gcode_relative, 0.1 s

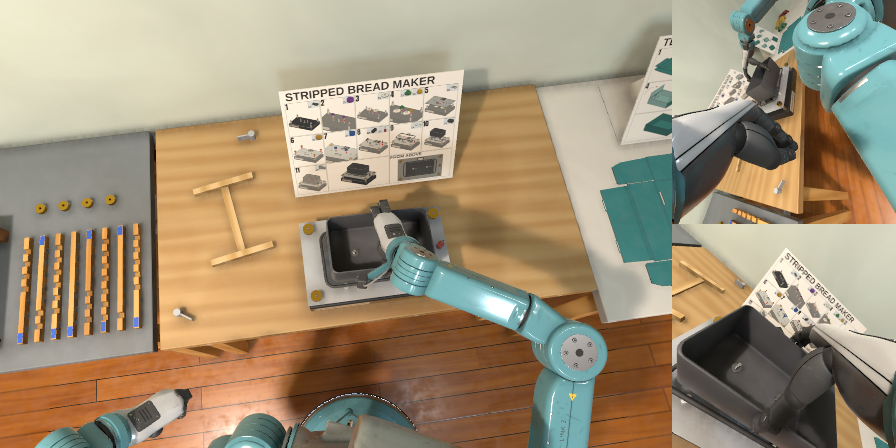R 538 119 197, 0 6 -100, 93 37 2, 96, tips 16 -18 119, 21 117 116, 4 117 118. L 118 398 263, 0 0 -100, -82 57 0, 0, tips 14 -40 124, 23 -47 124, 6 -50 125. Base. Camera 232 132 1195, 31 8 -95, 26 -97 0

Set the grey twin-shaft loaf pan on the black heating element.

T1 M100 (thumb) 0.9 -8.1 -3.0
T1 M100 (index) 0.1 5.2 -2.0
T1 M100 (middle) 0.0 3.1 -1.0
